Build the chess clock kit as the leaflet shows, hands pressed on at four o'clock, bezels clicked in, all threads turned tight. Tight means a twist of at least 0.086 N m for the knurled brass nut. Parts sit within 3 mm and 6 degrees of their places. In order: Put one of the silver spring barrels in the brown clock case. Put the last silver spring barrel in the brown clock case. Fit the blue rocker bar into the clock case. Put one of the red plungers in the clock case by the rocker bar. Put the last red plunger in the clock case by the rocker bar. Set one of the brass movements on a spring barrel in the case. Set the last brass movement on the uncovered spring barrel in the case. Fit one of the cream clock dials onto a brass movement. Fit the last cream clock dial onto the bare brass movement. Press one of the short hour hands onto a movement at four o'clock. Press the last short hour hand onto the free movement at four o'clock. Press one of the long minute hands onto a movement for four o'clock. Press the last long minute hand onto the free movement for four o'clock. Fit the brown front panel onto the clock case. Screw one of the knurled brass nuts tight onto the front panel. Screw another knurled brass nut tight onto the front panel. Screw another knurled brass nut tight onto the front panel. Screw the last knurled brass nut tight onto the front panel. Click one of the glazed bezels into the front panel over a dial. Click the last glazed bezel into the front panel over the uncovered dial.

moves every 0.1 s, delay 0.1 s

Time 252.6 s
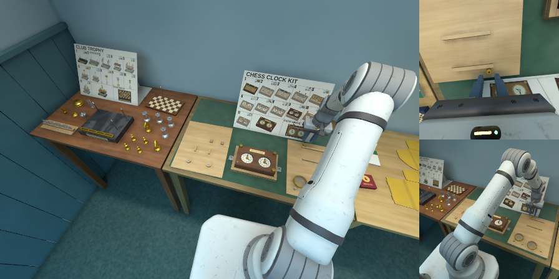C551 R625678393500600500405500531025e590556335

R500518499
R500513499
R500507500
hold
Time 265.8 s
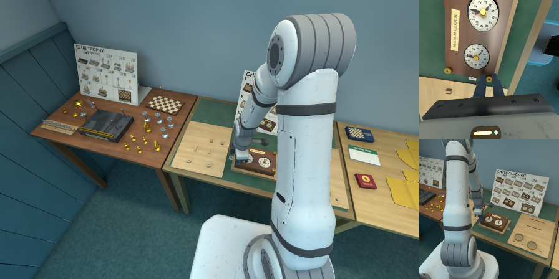C551 R534674361501600500470500405014e538530323

R499501500500557500500
R499501500500556500500
R499501501501556500500
R499501501501557500500
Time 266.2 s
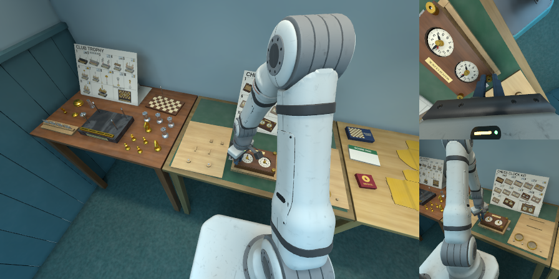C551 R534674361501600499414500449014e538530324

R500501501501557500500
R500501501500556500500
R500501501500556500500
R500501501501556500500
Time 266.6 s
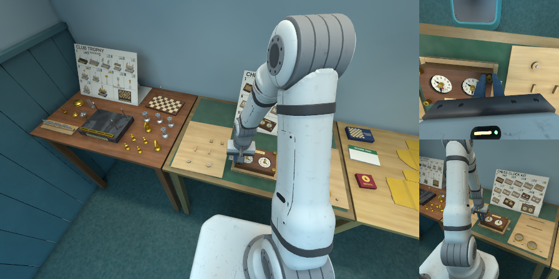C551 R534674361500600499405501531014e538530324

R500501501501557499500
R500501501501557499500
R500501501501556500500
R500501500501556500500
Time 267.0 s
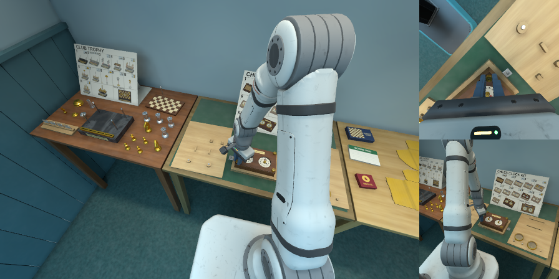C551 R534674361501600499460501592014e538530324

R500501500500556500500
R500501500500556500500
R500501500501557500500
R500501500501557500500
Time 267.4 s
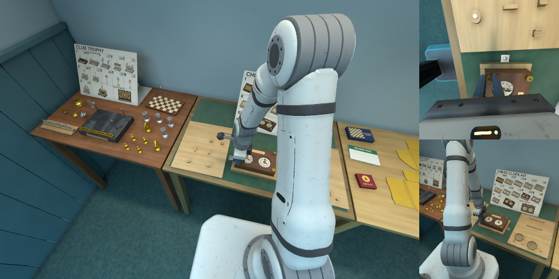C551 R534674361500600500551500586014e538530323

R500501500500556500500
R500501500500552500500
R500501500500533500500
R500501500500512500500
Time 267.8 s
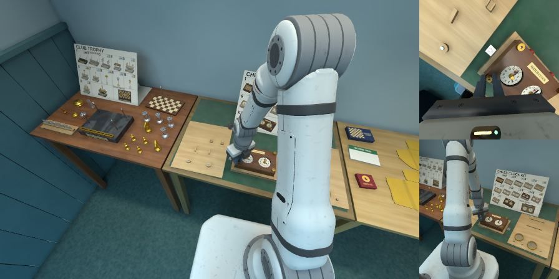C551 R534674361500600500594500534014e538530324

hold
hold
R500501500500500500510
R500501500500500500505
hold
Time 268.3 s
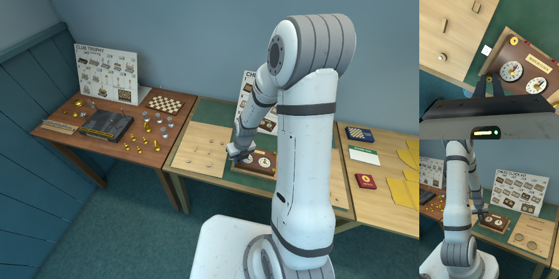C551 R534674361500600500595500531016e538530324

hold
R500499500500487500500
R500499500500465500500
R500499500500449500500
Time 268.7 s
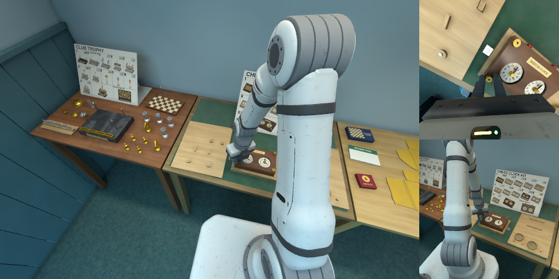C551 R534674361500600500579500561019e538530324

R500499500500444500500
R500499500500444500500
R500500500500444500500
R500500500499443500500
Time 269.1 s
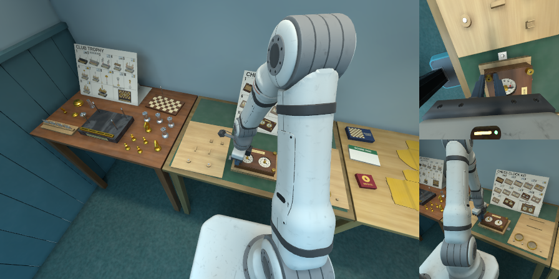C551 R534674361500600500507500600019e538530323

R500500500499443500500
R500500500500444500500
R500500499500444500500
R500500499499444500500
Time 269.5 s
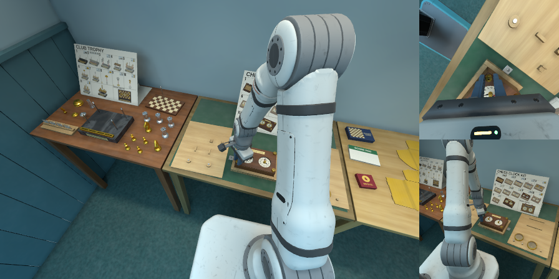C551 R534674361501600500438501579019e538530323

R500500500499444500500
R500500500500444501500
R500499500500444501500
R500499500500444500500
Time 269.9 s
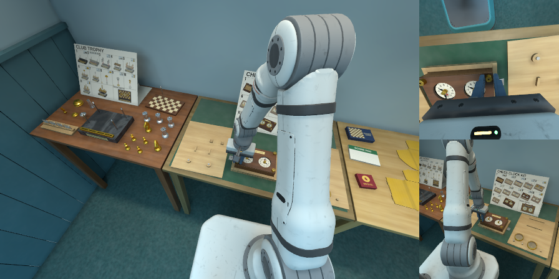C551 R534674361500600500400500507019e538530323

R500500500500443500500
R500500500499443500500
R500500500499444500500
R500500500500444500500
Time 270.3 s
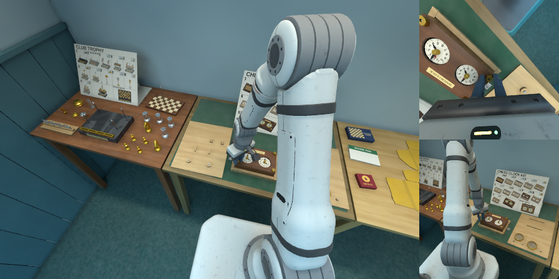C551 R534674361500600499436500423019e538530323

R500500500500444500500
R500500500500444500500
R500500500500444500500
R500500499500443500500
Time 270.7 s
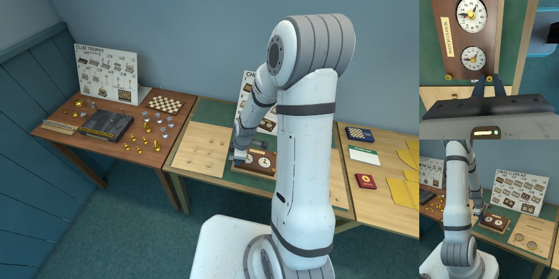C551 R534674361501600500514499401019e538530323

R500499500500443500500
R500499500499444500500
R500500500499444500500
R500500500500444501500
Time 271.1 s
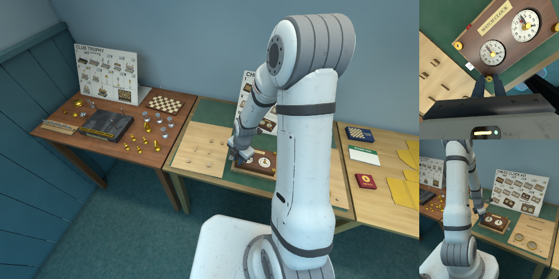C551 R534674361501600499584499445019e538530323

R500500500500444501500
R500500500500456500500
R500500500500478500500
hold
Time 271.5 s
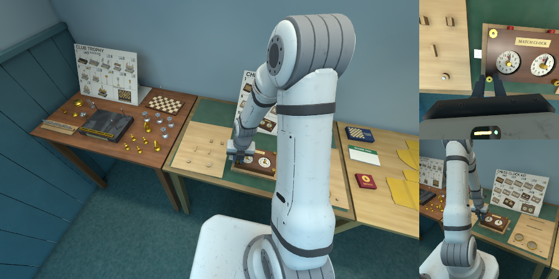C551 R534674361501600500600499492019e538530323

hold
hold
R500500500500500500490
hold
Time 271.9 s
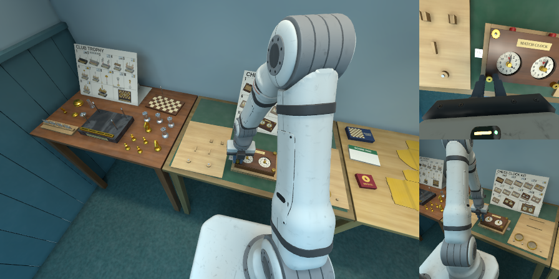C551 R534674361500600500600500493015e538530323

hold
hold
R500500500500513500500
R500500500500535500495
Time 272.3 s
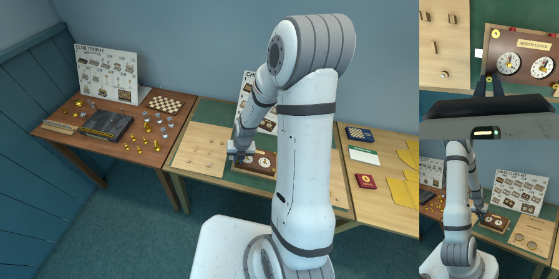C551 R534674361500600500598500478014e538530323

R500501500500551499500
R500501500500556499500
R500501500501556500500
R500501500501556500500
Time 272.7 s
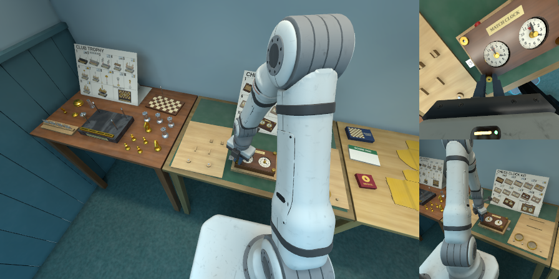C551 R534674361500600500559499419014e538530324

R500501500500556500500
R499501500500557500500
R499501500500557500500
R499501500500556500500
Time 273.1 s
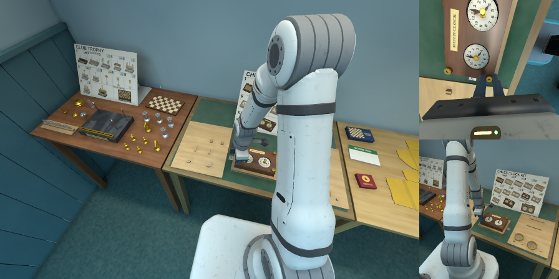C551 R534674361500600499469500405014e538530324

R499501500500556500500
R499501500500556500500
R500501500500557499500
R500501500500557499500
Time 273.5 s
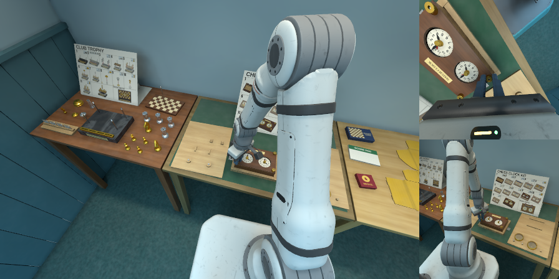C551 R534674361501600499413500451014e538530324

R500501500501556500500
R500501500501556500500
R500501500500556500500
R500500500500557500500
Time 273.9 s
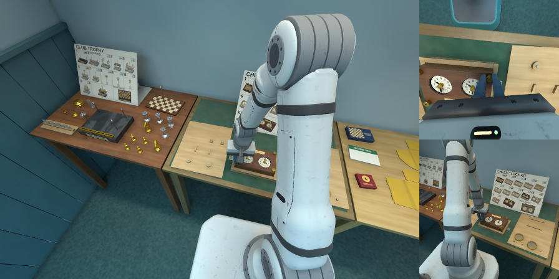C551 R534674361500600499405500531014e538530324

R500500501500557499500
R500501500500556499500
R500501500501556500500
R500500500501556500500
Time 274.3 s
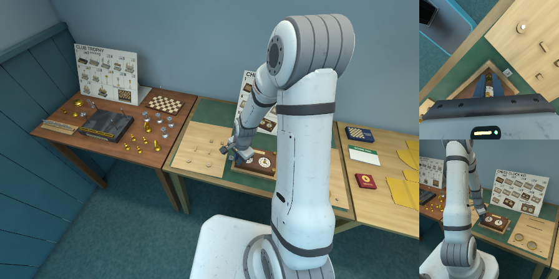C551 R534674361500600500470500595014e538530324

R500500500500557500500
R500500500500557500500
R500500500500556499500
R500500500500556499500
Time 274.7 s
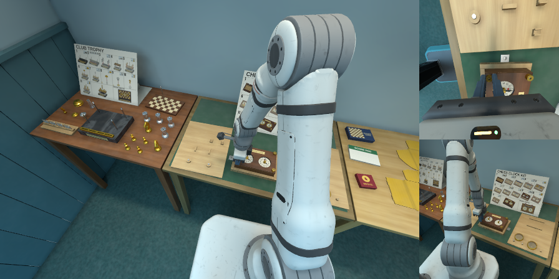C551 R534674361501600499551500586014e538530324

R500500500500557500500
R500500500501557500500
R500500500501544500500
R500500500500521500500
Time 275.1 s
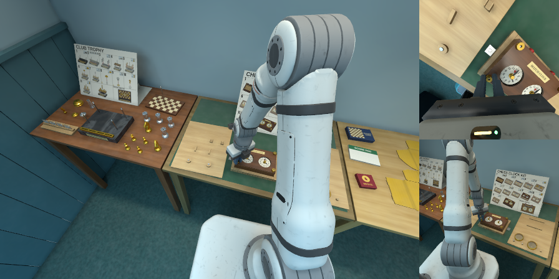C551 R534674361500600500594500535014e538530324

hold
hold
R500500500500500500510
R500500500500500500505
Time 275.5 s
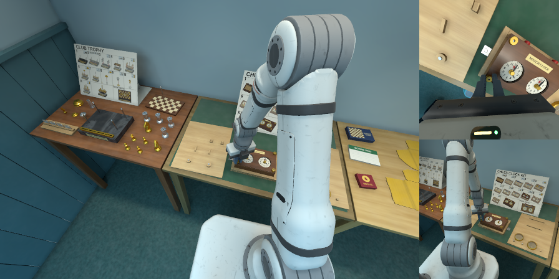C551 R534674361500600499595500531015e538530324

hold
hold
R500500500500496500500
R500500500500477500500
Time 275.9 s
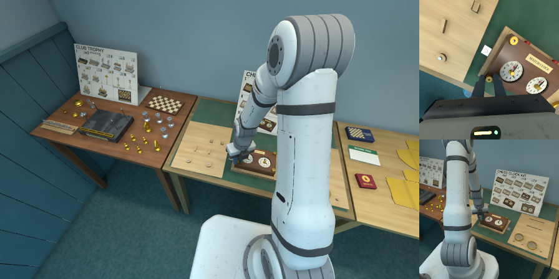C551 R534674361500600499593500537019e538530324

R500499500500456500500
R500499500500446500500
R500499500500443500500
R500500500500443500500
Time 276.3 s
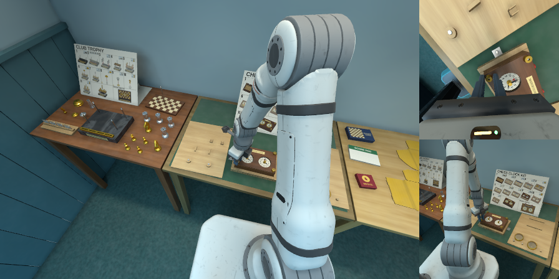C551 R534674361500600500538500592019e538530323

R500500500499444500500
R500500499499444500500
R500500500500443501500
R500500500500443501500
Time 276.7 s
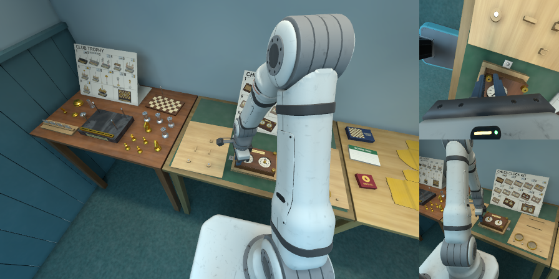C551 R534674361500600500466500594019e538530324

R500500500500444500500
R500500500500444500500
R500499500499444500500
R500499500499444500500
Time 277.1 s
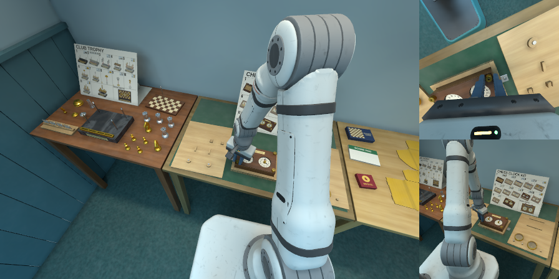C551 R534674361500600499404500528019e538530324

R500500500500443500500
R500500499500443500500
R500500499500444500500
R500500500500444500500
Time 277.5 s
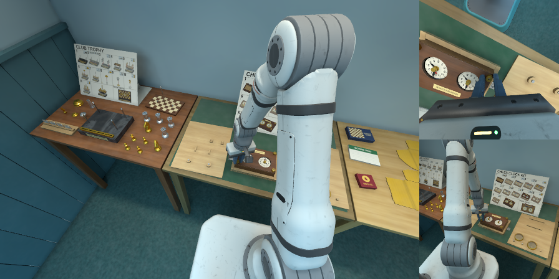C551 R534674361500600500415500447019e538530324

R500500500499443500500
R500500500499443500500
R500500500500444500500
R500500500500444500500
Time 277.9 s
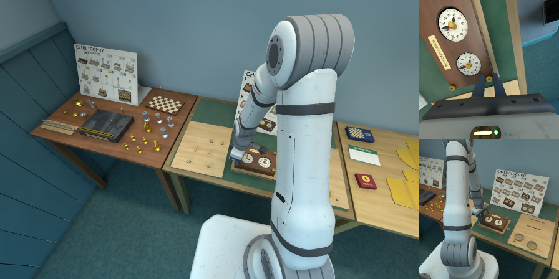C551 R534674361501600499473500404019e538530324

R500499500500444500500
R500499500499444501500
R500500500499443501500
R500500500500443500500
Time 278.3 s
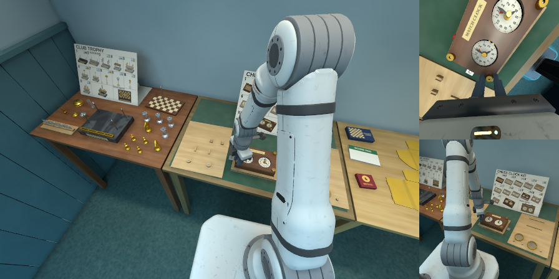C551 R534674361500600499554499416019e538530324

R500500500500443500500
R500500500500444500500
R500500500500448500500
R500500500500467500500
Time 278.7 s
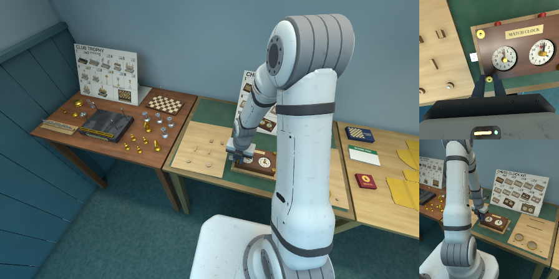C551 R534674361501600500599499488019e538530324

R500499500500488500500
hold
hold
R500500500500500501490
